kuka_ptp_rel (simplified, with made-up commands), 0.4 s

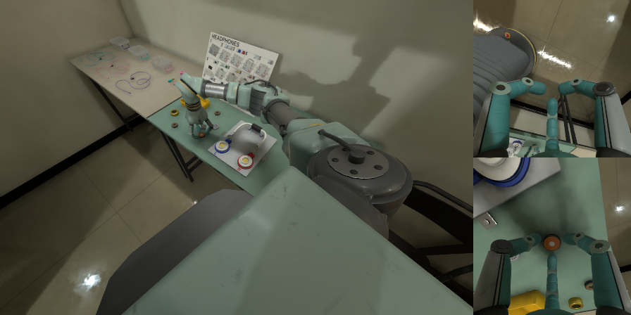R joints 68 34 -72 70 -143 108 132, 590 -267 22, 0 0 -100, 69 73 0, 42, tips 0 -29 147, 25 15 147, -25 14 147. L joints 74 80 -60 135 -127 128 74, 315 370 199, 0 0 -100, 43 91 0, 22, tips 0 19 133, 17 -10 132, -17 -9 133. Torso joints 360. Base. Head -41 55. Camera 80 -46 583, 42 -37 -82, -66 -75 0

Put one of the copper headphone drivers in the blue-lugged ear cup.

R: PTP_REL {A1 -0.34, A2 -0.18, A3 0.05, A4 -0.45, A5 -0.01, A6 -0.47, A7 -0.04}
R: GRIP(40.6)
R: SET_thumb({thumb_x 0.0, thumb_y 2.3, thumb_z -0.2})
R: SET_index({index_x -2.2, index_y -1.6, index_z -0.1})
R: SET_middle({middle_x 2.3, middle_y -1.6, middle_z -0.2})
L: PTP_REL {A1 0.01, A2 -0.08, A3 -0.03, A4 -0.07, A5 -0.05, A6 0.05, A7 -0.03}
L: GRIP(22.4)
